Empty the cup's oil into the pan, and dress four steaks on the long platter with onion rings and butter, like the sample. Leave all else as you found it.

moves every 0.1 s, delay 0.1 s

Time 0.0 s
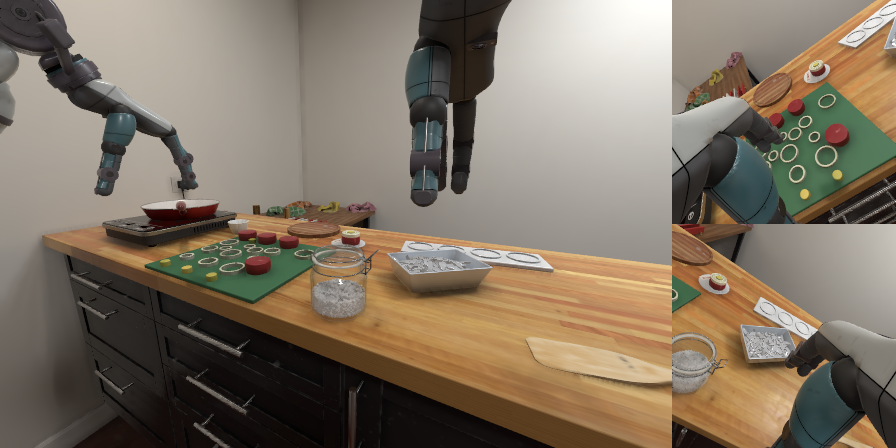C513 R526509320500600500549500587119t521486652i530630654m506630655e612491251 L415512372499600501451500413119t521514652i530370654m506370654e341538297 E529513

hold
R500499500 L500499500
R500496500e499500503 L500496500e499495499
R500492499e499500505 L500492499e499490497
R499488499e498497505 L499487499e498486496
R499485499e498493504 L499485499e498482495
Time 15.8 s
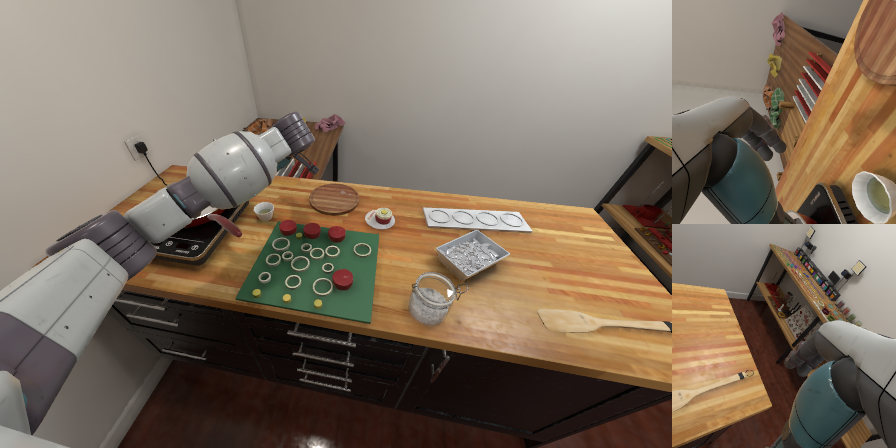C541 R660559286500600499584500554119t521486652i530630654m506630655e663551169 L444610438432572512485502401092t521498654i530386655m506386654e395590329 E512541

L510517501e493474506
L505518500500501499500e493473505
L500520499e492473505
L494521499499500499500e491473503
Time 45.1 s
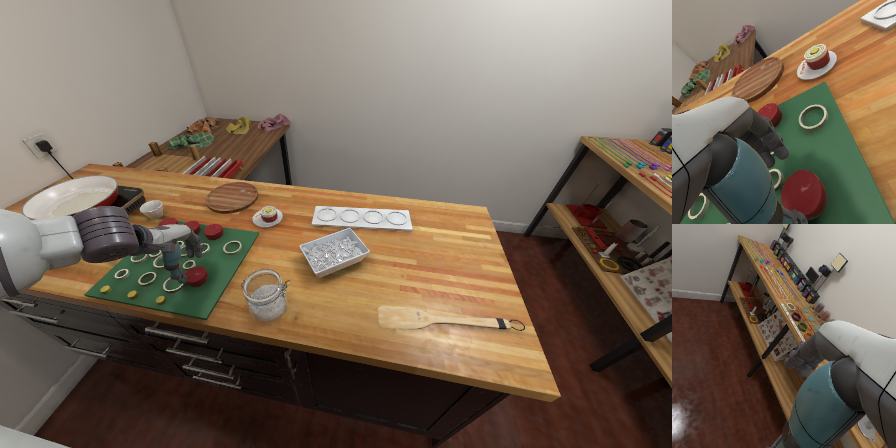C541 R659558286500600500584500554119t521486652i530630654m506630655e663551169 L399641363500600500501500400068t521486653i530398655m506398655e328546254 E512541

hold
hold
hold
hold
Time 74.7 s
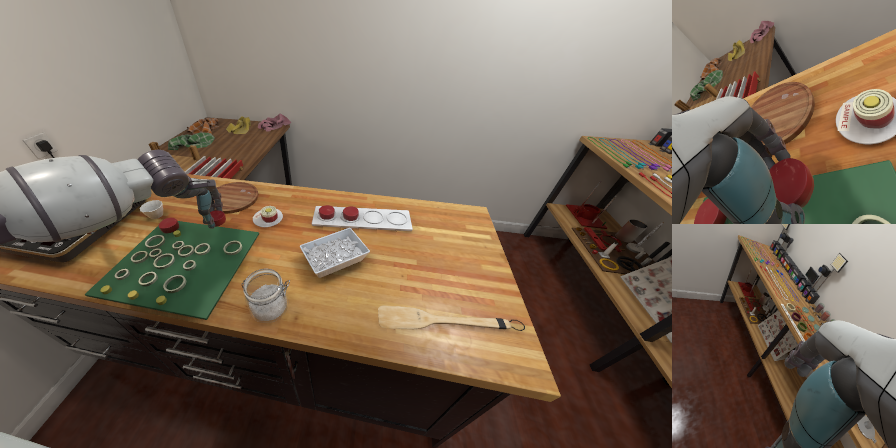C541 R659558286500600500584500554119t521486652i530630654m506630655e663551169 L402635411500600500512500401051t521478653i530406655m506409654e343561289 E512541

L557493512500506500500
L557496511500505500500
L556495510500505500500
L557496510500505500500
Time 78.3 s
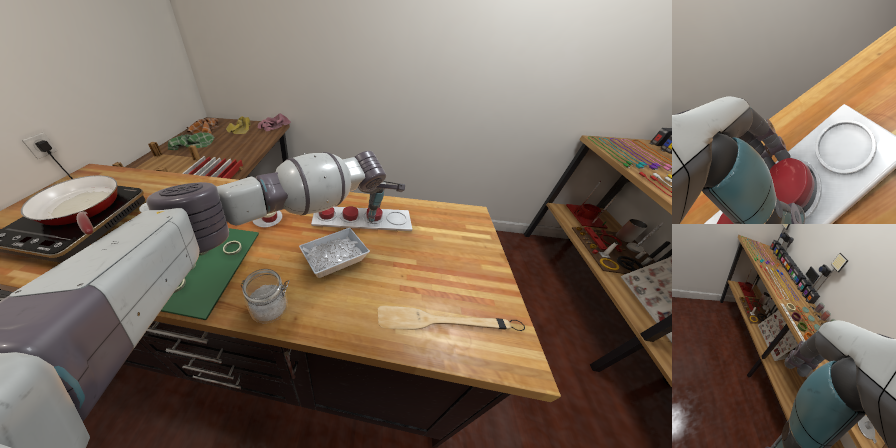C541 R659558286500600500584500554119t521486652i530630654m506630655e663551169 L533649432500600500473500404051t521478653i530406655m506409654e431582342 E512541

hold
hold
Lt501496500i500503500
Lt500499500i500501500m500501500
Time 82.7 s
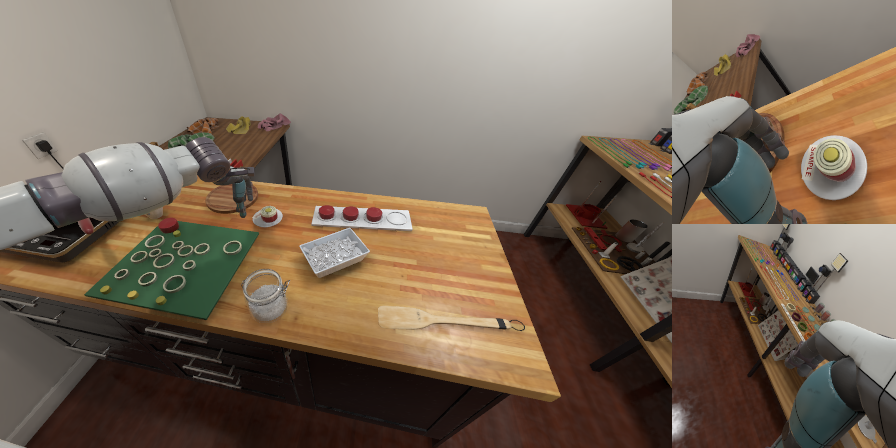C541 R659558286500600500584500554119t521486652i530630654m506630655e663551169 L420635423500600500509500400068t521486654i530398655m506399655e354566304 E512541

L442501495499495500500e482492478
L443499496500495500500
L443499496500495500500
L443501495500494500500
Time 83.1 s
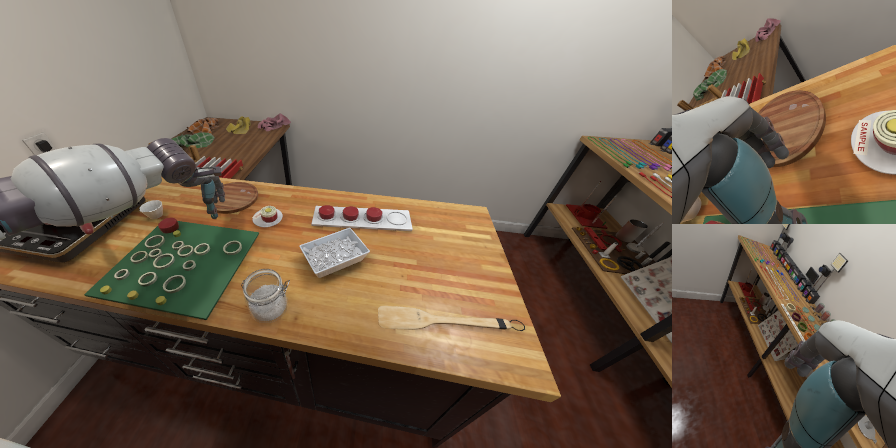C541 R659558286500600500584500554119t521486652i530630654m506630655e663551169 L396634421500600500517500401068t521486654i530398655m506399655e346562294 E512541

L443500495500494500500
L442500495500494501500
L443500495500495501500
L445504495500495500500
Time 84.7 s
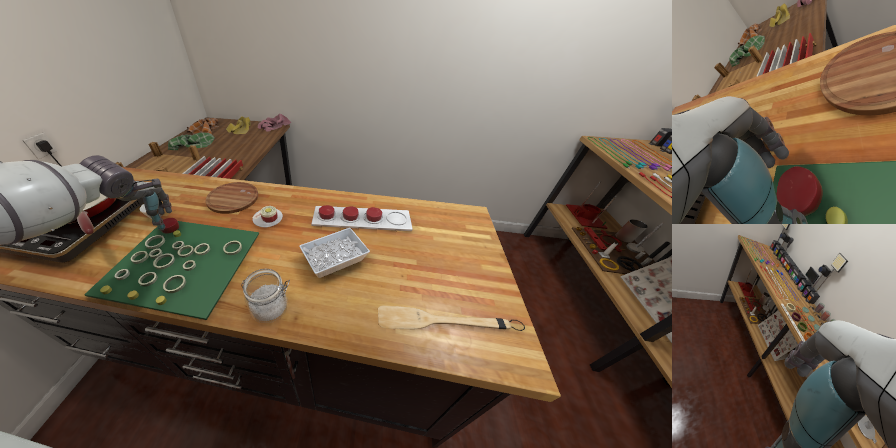C541 R659558286500600500584500554119t521486652i530630654m506630655e663551169 L353645417500600499530499405068t521486654i530398655m506399655e340560283 E512541

L500513500
hold
hold
hold
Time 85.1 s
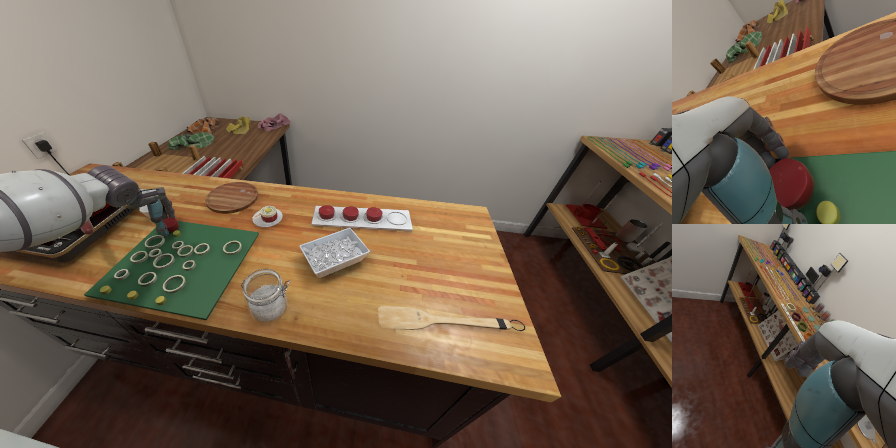C541 R659558286500600500584500554119t521486652i530630654m506630655e663551169 L353650417501600500530499405068t521486654i530398655m506399655e340562284 E512541

hold
Lt500495500i500503500m500504500
Lt500494500i500505500m500505500
Li500505500m500505500
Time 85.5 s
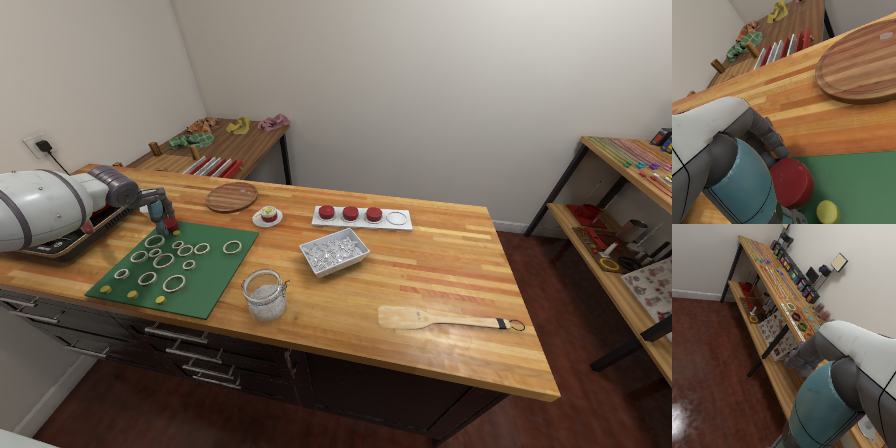C541 R659558286500600500584500554119t521486652i530630654m506630655e663551169 L353650417500600500530499405066t521485654i530399655m506399655e340562284 E512541

Lt500496500i500505500m500505500
Lt500496500i500505500m500505500
Lt500501500i500501500m500505500
Lm500505500
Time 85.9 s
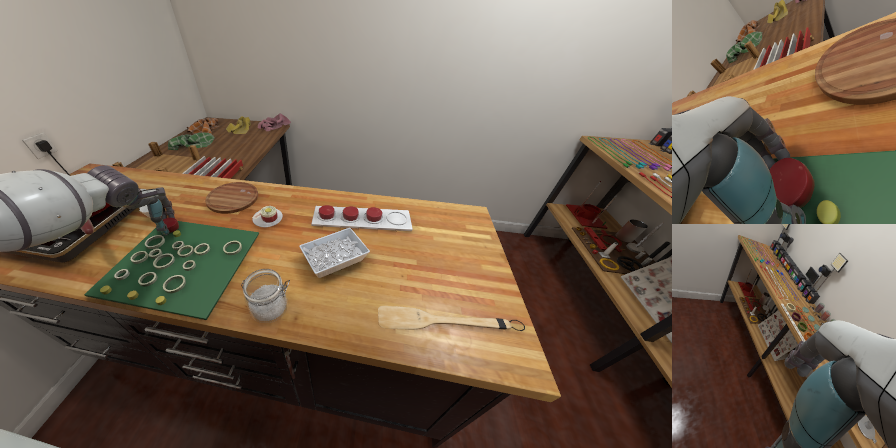C541 R659558286500600500584500554119t521486652i530630654m506630655e663551169 L353650417500600500530499405055t521480654i530404655m506406655e340562284 E512541

Lm500505500
Lt500499500i500501500m500501500
Lt501494499i500503499
Lt501492499i500505499m500500499
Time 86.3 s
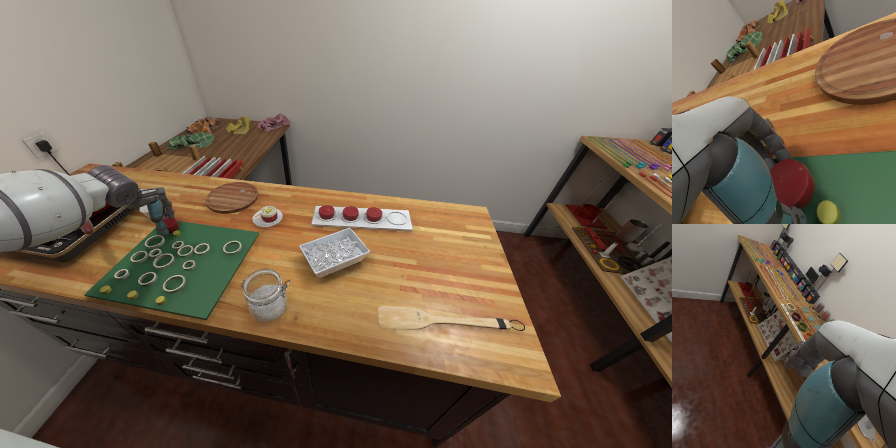C541 R659558286500600500584500554119t521486652i530630654m506630655e663551169 L353650417500600500530499405055t521482654i530404655m506410655e340562284 E512541

Lm500501499
Lm500503499
hold
Lt500494500
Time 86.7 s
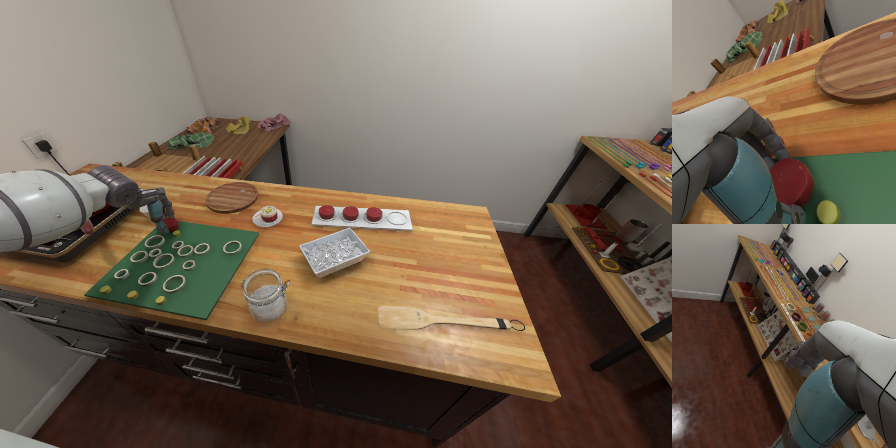C541 R659558286500600500584500554119t521486652i530630654m506630655e663551169 L353650417500600500530499405052t521480653i530405654m506409654e340562284 E512541

Li500504500
hold
L500498500
L500489500
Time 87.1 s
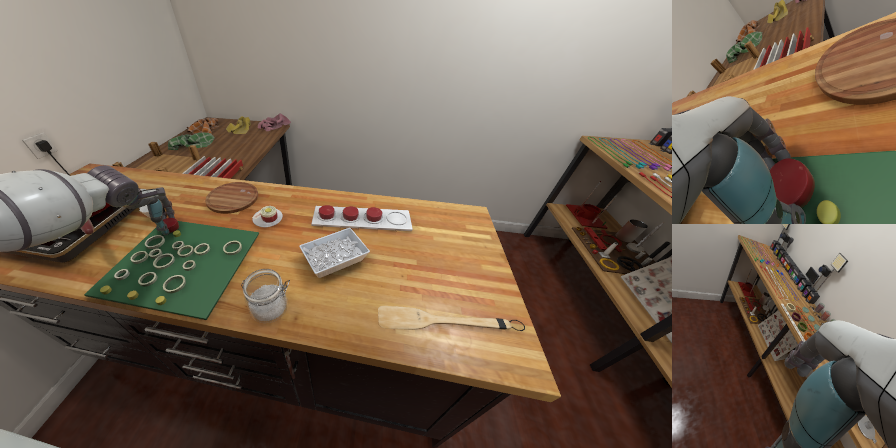C541 R659558286500600500584500554119t521486652i530630654m506630655e663551169 L353650417500600500530499405051t521479654i530406655m506410654e340562284 E512541

L502477500
L510464501
L522459502500502500500
L539467503500504500500
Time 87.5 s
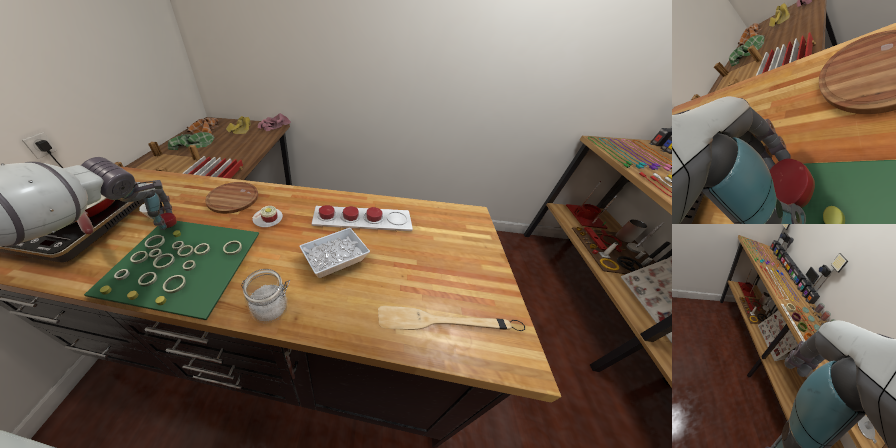C541 R659558286500600500584500554119t521486652i530630654m506630655e663551169 L354642417500600500531500405051t521479654i530406655m506410654e339560282 E512541

L551480504500505500500
L558490505500505500500e508501515
L558494505500505500500e510501518
L558494505500505500500
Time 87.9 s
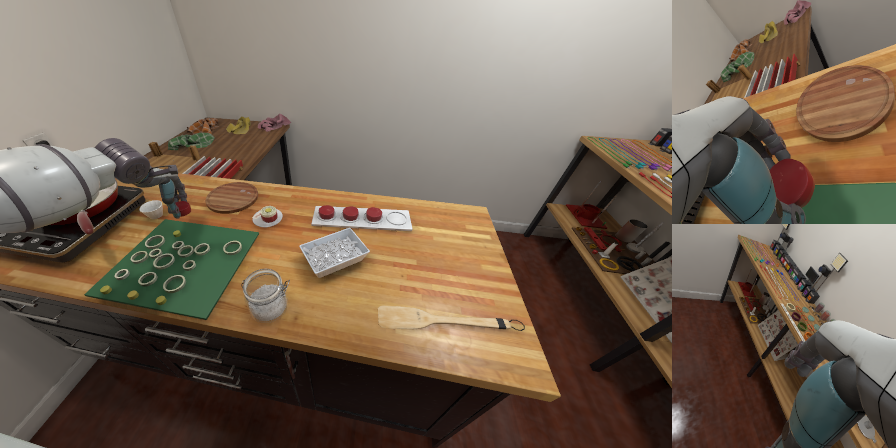C541 R659558286500600499584500554119t521486652i530630654m506630655e663551169 L372632419500600500525500403051t521479654i530406655m506410654e341559286 E512541

L558494504499506500500
L558494504499505500500
L559494505500505500500
L559494505500505499500e517504523
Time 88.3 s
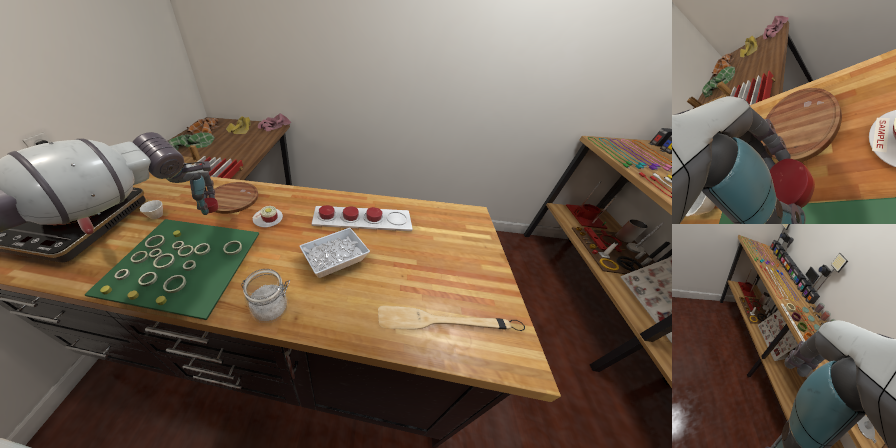C541 R659558286500600500584500554119t521486652i530630654m506630655e663551169 L399630421500600500517500401051t521479654i530406655m506410654e348562296 E512541

L558494505500506499500e518503524
L557494504500506500500e520504525
L558496504500506500500e522507526
L559495504500505500500e524506526
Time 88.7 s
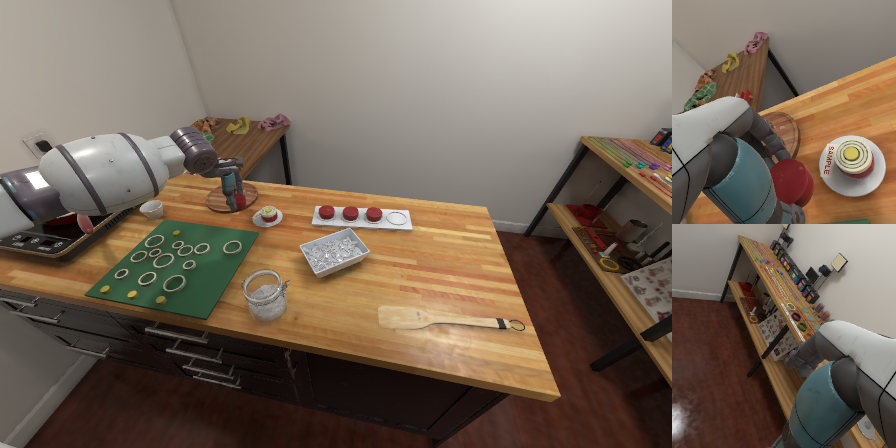C541 R659558286500600499584500554119t521486652i530630654m506630655e663551169 L419628422500600500510500401051t521479654i530406655m506410654e353563303 E512541

L558496504500505500500e526506527
L559497504500505500500e528506527
L558499505500505500500t499494499e530506526
L559499505500506500500e532506526
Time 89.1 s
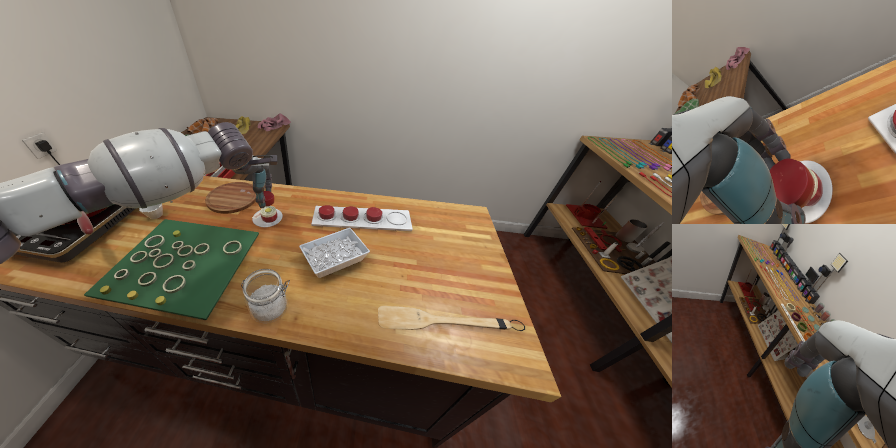C541 R659558286500600499584500554119t521486652i530630654m506630655e663551169 L443626424500600500503500400051t521479654i530406655m506410654e363566314 E512541

L558500504500506500500e533506525
L558504503500505500500e534507525
L558503505500505499500e536506524
L558504505500505499500e538506523
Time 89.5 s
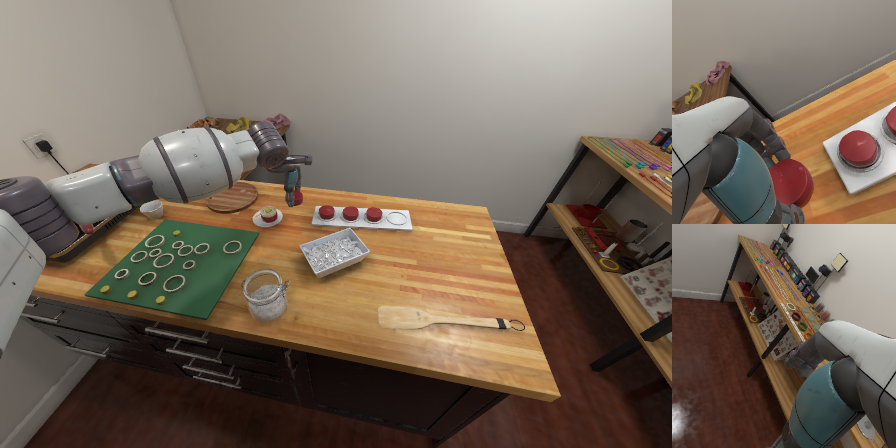C541 R659558286500600499584500554119t521486652i530630654m506630655e663551169 L467627426500600500495500400051t520479653i530406655m506410654e377568325 E512541

L558504504501505500500e540506521
L558506504501505500500e541506520
L558505504501506500500e542506519
L558506504500506500500e544506518
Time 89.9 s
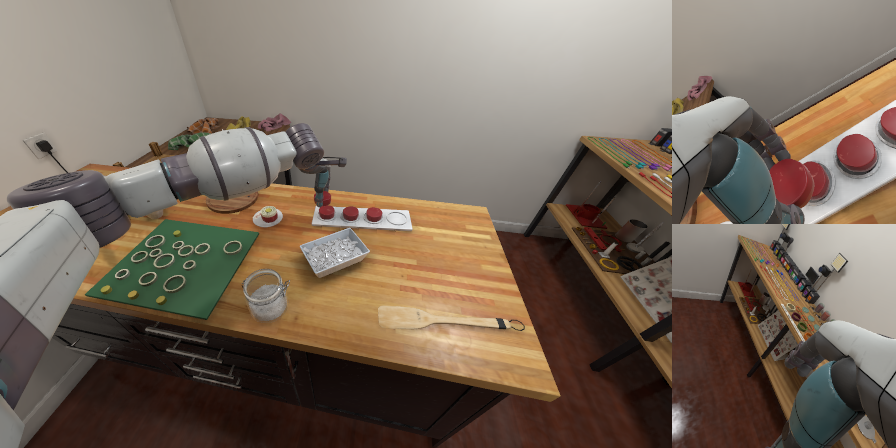C541 R659558286500600500584500554119t521486652i530630654m506630655e663551169 L490629428500600500488500401051t520479653i530406655m506410654e393571334 E512541

L558505504500505500500e545505517
L558505504501505500500e546504515
L558506504501505500500e547505513
L558505504501505499500e549504511
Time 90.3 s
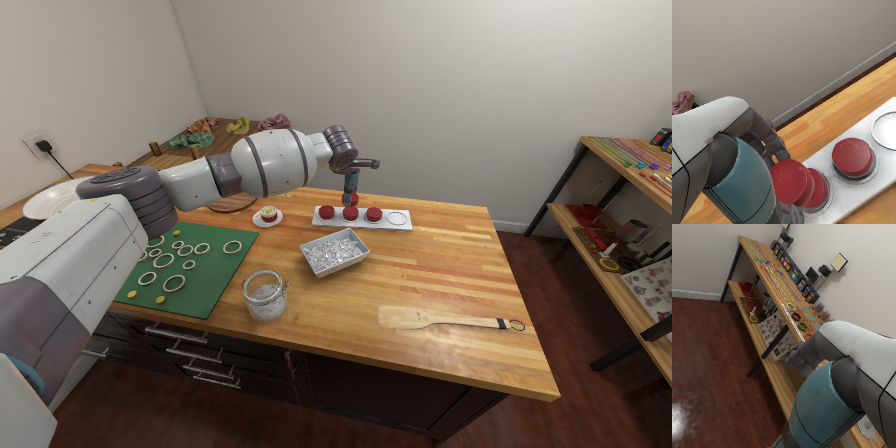C541 R659558286500600499584500554119t521486652i530630654m506630655e663551169 L514631430500600499481499402051t520479653i530406655m506410654e412573341 E512541

L558505504500505499500e550503509
L558506504501506500500e551502507
L555508503501505500500t501494500e550503505
L542512502501504500500
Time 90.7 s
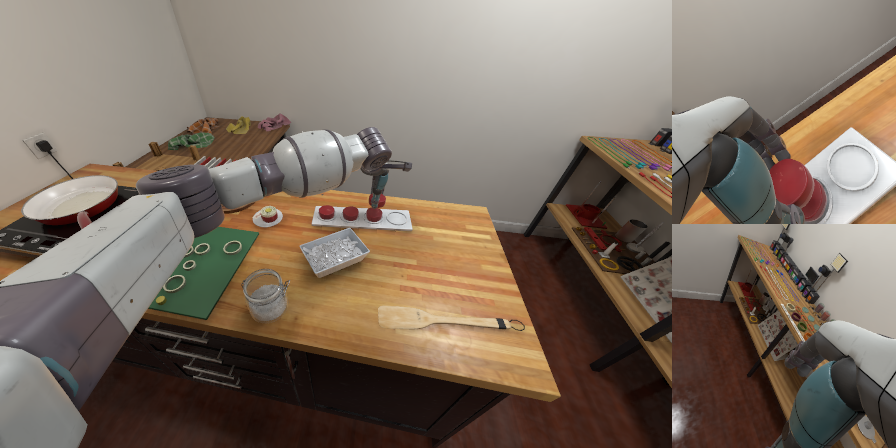C541 R659558286500600499584500554119t521486652i530630654m506630655e663551169 L537633432500600499473499404051t520479653i530406655m506410654e432574345 E512541

L526515502
L510517501
L503513501
L499507500
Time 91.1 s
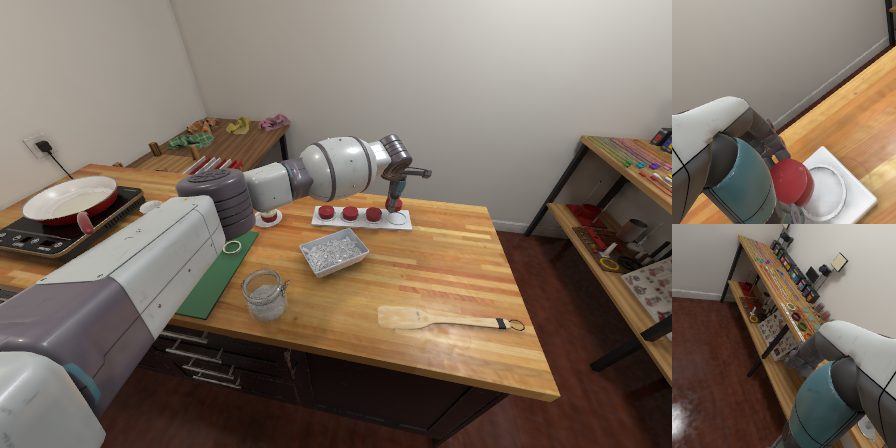C541 R659558286500600499584500554119t521486652i530630654m506630655e662551169 L550639432499600500470500405051t521479654i530406655m506410654e445576345 E512541

L499502500500501499500
hold
L500500500500500500500
hold
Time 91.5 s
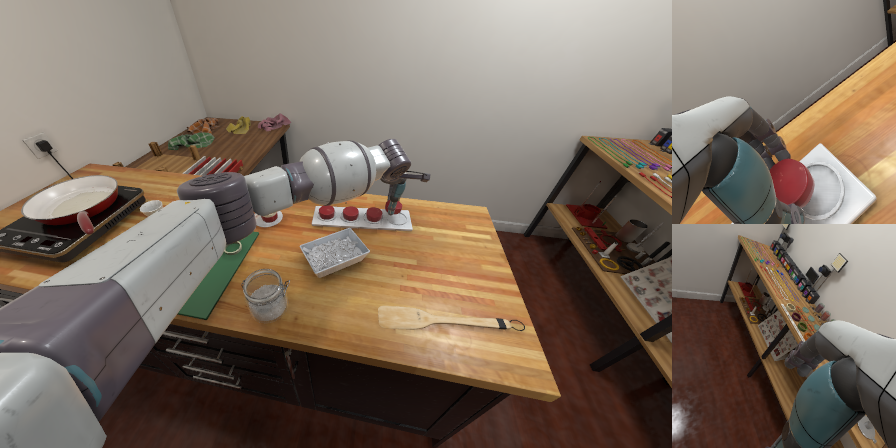C541 R659558286500600500584500554119t521486652i530630654m506630655e663551169 L550641433500600500469500405051t521479654i530406655m506410654e445578345 E512541

hold
L506506498
L512513496
L513519495
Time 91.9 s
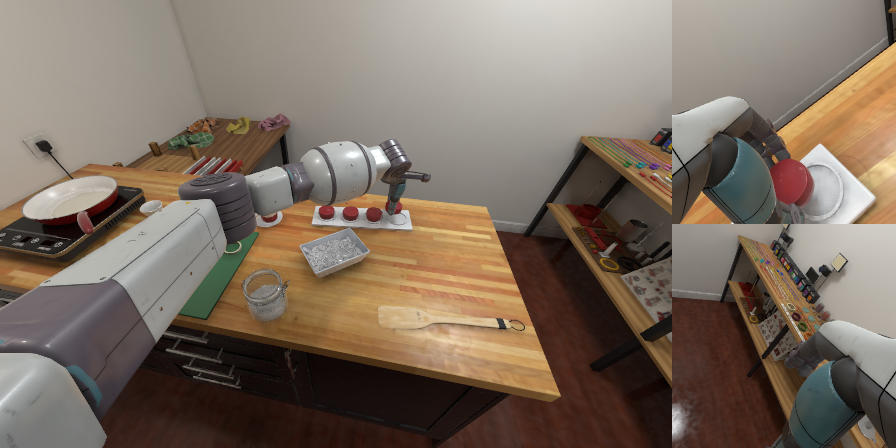C541 R659558286500600500584500554119t521486652i530630654m506630655e663551169 L550641433500600500470500405051t521479654i530406655m506410654e446578344 E512541

L509518497
L504515498
L501510499e502502499
L499504500
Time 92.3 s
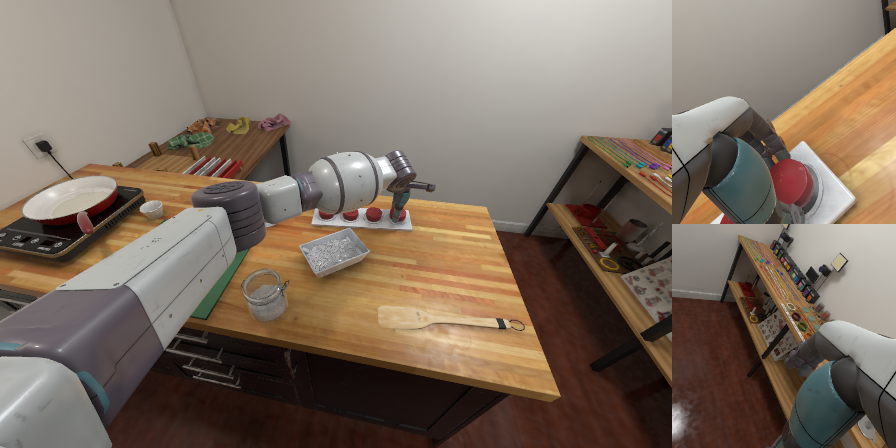C541 R659558286500600499584500554119t521486652i530630654m506630655e663551169 L554649431500600500469500405051t521479654i530406655m506410654e449582343 E512541

L500501500
hold
hold
hold
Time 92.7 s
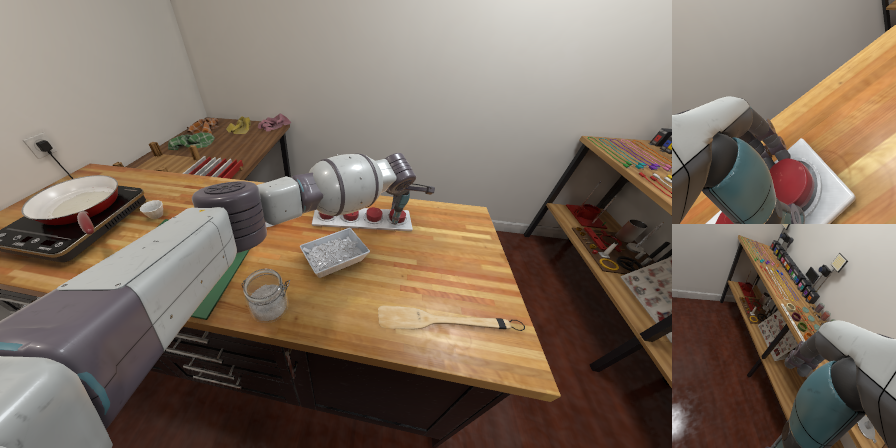C541 R659558286500600500584500554119t521486652i530630654m506630655e663551169 L554650431500600500470500405051t521479654i530406655m506410654e450582343 E512541

Lt501497500i500502500m500501500
Lt501500500i500500501m501500500
Lt500501500i500499500m500499500
Lt500501500
